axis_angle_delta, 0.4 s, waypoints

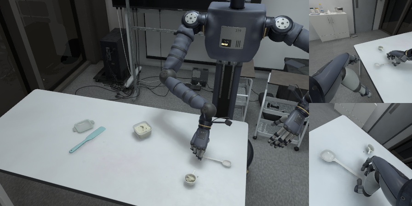R 598 -52 9, 0 0 -100, 99 -14 0, 15, tips 17 26 106, 17 68 107, 6 44 74, -10 40 66, -21 39 59. L 540 231 173, -7 -58 -81, -99 10 2, 96, tips 15 13 123, 21 -105 124, 4 -106 126, -13 -107 122, -28 -103 103. Camera 1486 27 964, -76 -27 -59, -30 95 -4

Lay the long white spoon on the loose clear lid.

right position: 0.0 0.0 -1.4; rotation: 0.43 -0.88 0.19 0.2; gripper: 1.5; thumb: 0.0 0.0 0.0; index: 0.0 0.0 0.0; middle: 0.0 0.0 0.0; ring: 0.0 0.0 0.0; little: 0.0 0.0 0.0
left position: 0.0 0.0 0.0; thumb: 0.0 0.0 0.1; index: 0.0 0.0 0.0; middle: 0.0 0.0 0.0; ring: 0.0 0.0 0.0; little: 0.0 -0.1 -0.1
